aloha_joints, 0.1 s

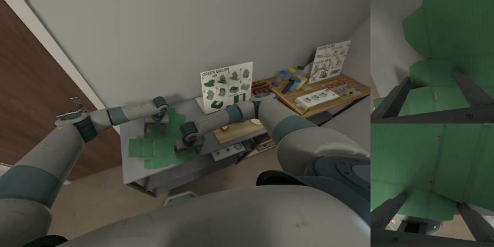R joints 61 32 -102 122 54 -81 96, 398 -108 15, 0 0 -100, -1 -100 0, 120. L joints 66 12 -94 83 61 -96 71, 587 78 32, 2 32 -95, -4 -95 -32, 95. Torso joints 860. Base. Head -14 54. Camera 124 -19 735, 56 -14 -81, -25 -97 0
[1.147, 0.217, -1.637, 1.440, 1.061, -1.678, 1.237, 0.74, 1.062, 0.556, -1.779, 2.124, 0.942, -1.419, 1.669, 0.94, 0.860, 0.000, 0.000, 0.000, -0.251, 0.949]

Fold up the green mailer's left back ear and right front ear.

[1.146, 0.200, -1.652, 1.417, 1.054, -1.698, 1.238, 0.72, 1.061, 0.540, -1.787, 2.107, 0.944, -1.441, 1.678, 0.94, 0.859, 0.000, 0.000, 0.000, -0.252, 0.948]
